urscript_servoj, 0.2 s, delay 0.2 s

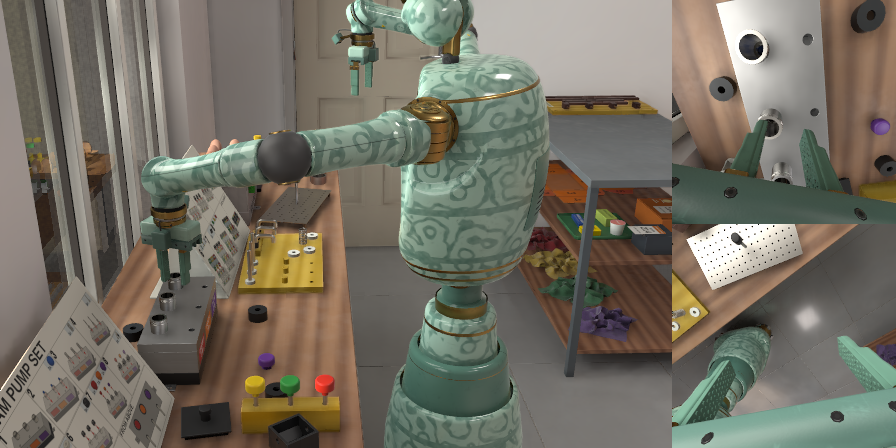R joints 146 73 -123 103 152 -128 73, 405 -431 364, 0 0 -100, 0 -100 0, 110. L joints 103 62 -115 79 -108 86 -100, 502 456 143, 0 0 -100, -100 1 0, 36. Torso joints 362. Base. Camera -283 1618 807, 33 -87 -37, -94 -35 0
servoj([2.5467, 1.2720, -2.1420, 1.7902, 2.6608, -2.2402, 1.2786]) # right
rq_move(0) # right
servoj([1.8039, 1.0750, -2.0133, 1.3810, -1.8772, 1.5027, -1.7423]) # left
rq_move(172) # left
set_torso([0.362])
set_base([0.000, 0.000, 0.0000])

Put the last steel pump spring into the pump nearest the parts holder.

servoj([2.5479, 1.2732, -2.1420, 1.7923, 2.6609, -2.2407, 1.2801]) # right
servoj([1.8042, 1.0756, -2.0135, 1.3818, -1.8775, 1.5030, -1.7423]) # left
set_base([0.011, -0.015, 0.0261])
